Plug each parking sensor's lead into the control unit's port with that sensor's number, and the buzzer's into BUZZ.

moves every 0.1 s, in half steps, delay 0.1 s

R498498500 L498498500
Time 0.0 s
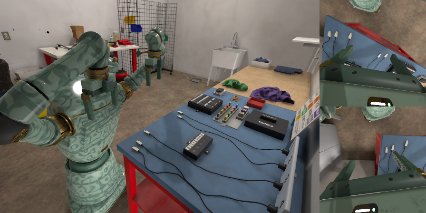C529 R453575375499600500543500590110e416554323 L496574453500600500543500590110e500553516

B500500495
B500500481
B501500463
R498500498 B501500448
B501500440
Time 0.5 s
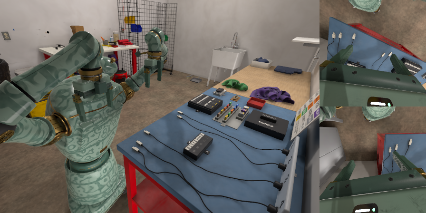C529 R447575370499600500550500587110e409554322 L496574445500600500550500587110e504553510

L498500501 B501500439
B501500444
B501500456
B501500473
hold
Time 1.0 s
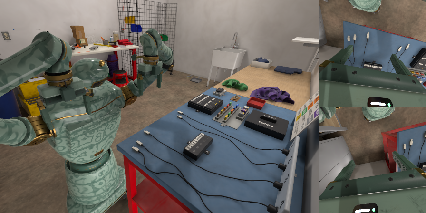C529 R430575359500600501566500575110e380554319 L492574422500600500566500575110e514553482

hold
hold
hold
hold
hold
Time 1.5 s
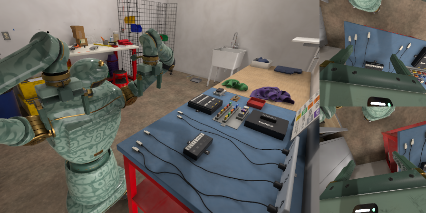C529 R430575359499600501567500575110e380554319 L492574422500600500566500575110e514553482

hold
R498494501 L498494501
R496484502e488482508 L496484502e492482506
R496474504e484466512 L496474504499500498500e486468512
R494464505499500498500e481456516 L494462505e484458512
R496456504e482452518 L496456504e482452509
R498448501e482446522 L498448501e478448509
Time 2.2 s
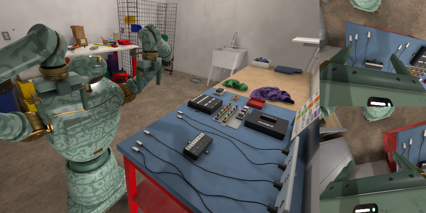C529 R429569360500600500567500575110e377548322 L491568423500600500566500575110e511547483

R498446501e485446523 L498446501e476446510
R498452501e485450519 L499452503e479450511
R498456501e487450518 L499456503e470440517
R500456500e488452517 L500456500e462434519
R498452501e488450517 L496450502499500498500e457428521
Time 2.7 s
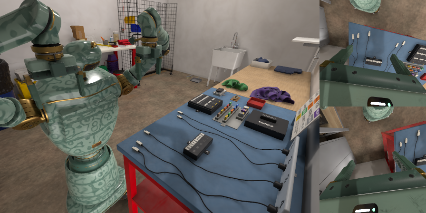C529 R429556360500600501567500575110e372533328 L491555423500600500566500575110e505532486

R498452501e488450517 L492448506498500496500e462434521
R498456501e490452516 L488444513496500497500e470442521
R500456500e490452516 L485442514496500496500e475448521
R502456499e492452515 L483440515496500496500e477450521
R500458500e492454515 L481442516497500495500e479450520
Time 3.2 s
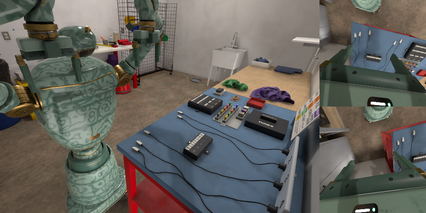C529 R429543360500600501567500575110e369520332 L489541425502600497566500575110e495515492

R500456500e492452515 L481440516497500495500e479450520
R500454500e492452515 L481440516496500496500e479450520
R499456498e494452514 L481440516e479452520
R499456498e494454514 L483442515496500497500e480452519
R500456500e494452514 L485442514498500496500e479452517
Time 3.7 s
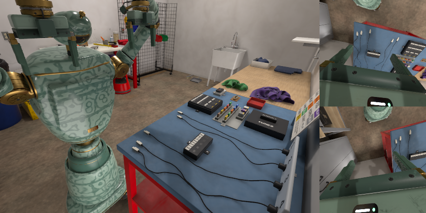C529 R429531360500600501567499575110e367507336 L484525429506600494566501575110e489501497

R500458500e496452513 L485446514498500496500e481452516
R502464499e496456511 L487452513498502496500e487454515
R502474499e498464505 L489464510e493464513
R502484499501500502500e499478503 L494478505499500498500e496478509
R501494497
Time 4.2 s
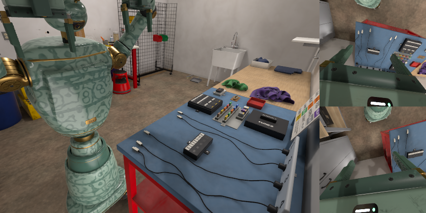C529 R429521360500600501567500575110e366495339 L480512433509599492566500575110e485488501

hold
hold
hold
hold
hold
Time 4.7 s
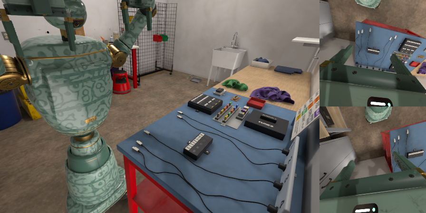C529 R430521359499600501567500575110e366494339 L480511433510599492566500575110e485487501

L500500500500498500500
L501500497498496501500
L501500497498490501500
L503502496499486503500
L505504493501482502500
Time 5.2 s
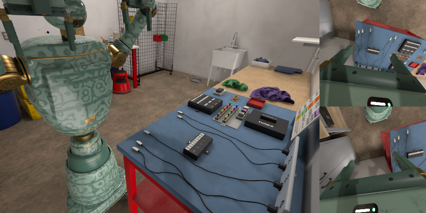C529 R430521359499600501567500575110e366494339 L481511432510599491563501578110e485487501

L506504490501476502500
L505504488499470503500
L507506487498466505500e514506484
L511510486500462504500e515508481
L513512485500458504500e513508480
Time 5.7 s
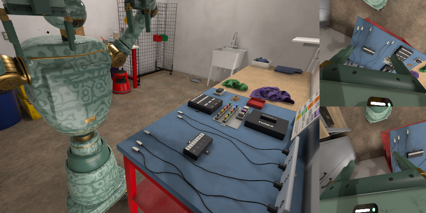C529 R430521359499600501567500575110e366494339 L483513429508599494539503592110e488488497

R500500500 L512512483500454504500e512508479
L511512481500450504500e513508478
L512516479499444503500e514508475
L513518478499440503500e516510474
L515520477500438504500e517512471
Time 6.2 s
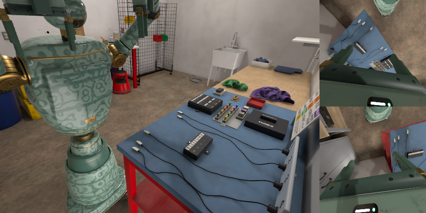C529 R430521359499600501567500575110e366494339 L486517424507600497492503600110e491490490

L514522475500434504500e516514470
L513524473502430504500e517516467
L515526472502428504500e517518467
L513528473502424504500e517518467
L513530473504422503500e519522466
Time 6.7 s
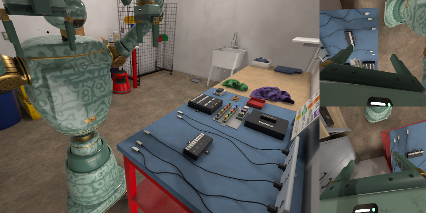C529 R430521359499600501567500575110e366494339 L490523417503600502439500579110e495494483

L513534473504420500500e520524463
L515538472504418500500e518526464
L514538471506414499500e518530464
L513540471506412499500
L511542472508412498500
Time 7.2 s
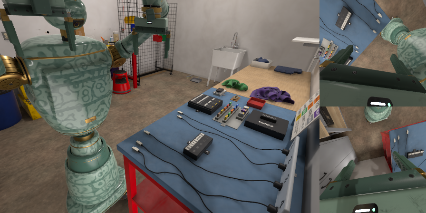C529 R430521359499600501567500575110e366494339 L494532409498600508401497514110e500500473

L509546473510412497500
L509548473512410496500
L507550474512410496500
L506550477513410494500
L505552478514410493500
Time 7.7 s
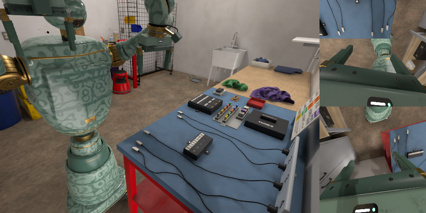C529 R430521359499600501567500575110e366494339 L497546401491599514429504430110e504512462

L502552477516410492500
L501554479518412491500
L501556479520412490500e509552469
L498556483520414490500
L496556484521416489500
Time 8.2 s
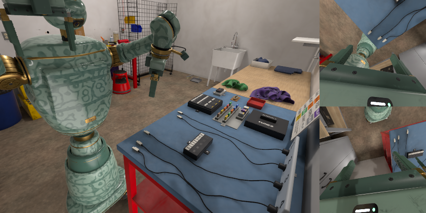C529 R430521359499600501567500575110e366494339 L498559395485597520497520402110e506521455

L496556487521418489500
L494554487522418487500
L493554490524422486500
L491552491525424488500
L489552492525428488500
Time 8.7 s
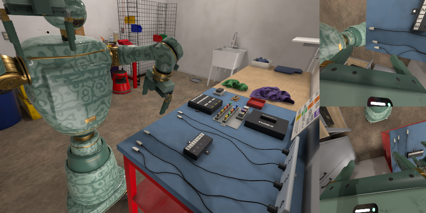C529 R430521359499600501567500575110e366494339 L497575391478594526567534434110e507534448

L490550494524432486500
L489548496524434486500
L487546497525438488500
L487544497523442488500e496532491
L487542497522446487500
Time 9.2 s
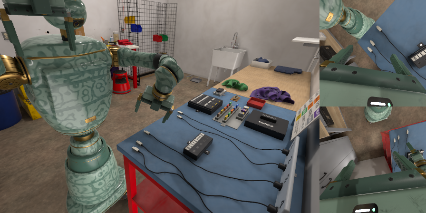C529 R430521359499600501567500575110e366494339 L494588390470590532594533496110e506546444

L487538500522450487500
L487534500521454489500
L489532501520458490500
L489530501519462488500
L490526503517466489500
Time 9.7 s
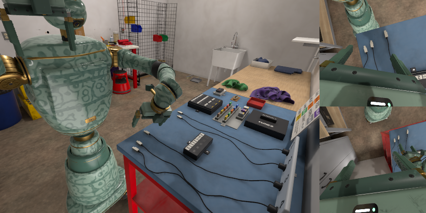C529 R430521359499600501567500575110e366494339 L491599389465587535588518544110e504554442

L490524503516472492500
L492518502513476494500
L492516502511480495500
L494512501508484494500
L494508501506488495500
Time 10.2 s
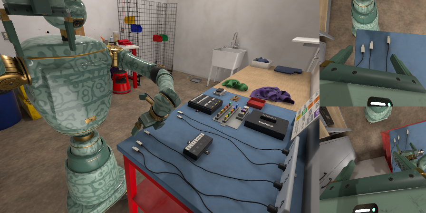C529 R430521359499600501567500575110e366494339 L489605389462584538574504567110e503560441

L496506502504492498500
hold
hold
hold
hold
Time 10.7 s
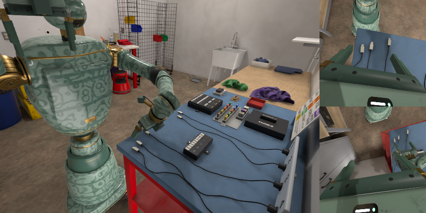C529 R430521359499600501567500575110e366494339 L488607390461584538570500572110e502561441

hold
hold
L498496501
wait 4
L497500499498502501500e502492499
L496500496494506505500
